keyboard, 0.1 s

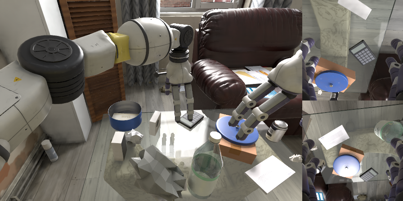R 387 349 365, 0 100 0, -100 0 1, 202, tips 29 -117 235, 29 116 235, -29 116 235, -29 -116 235. L 138 480 687, 7 100 2, -12 -1 99, 202, tips 29 117 234, 29 -117 234, -29 -117 234, -29 117 234. Camera 1084, 0 56 83, 100 0 0

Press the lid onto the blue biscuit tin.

L> d22 s6 q1 l3
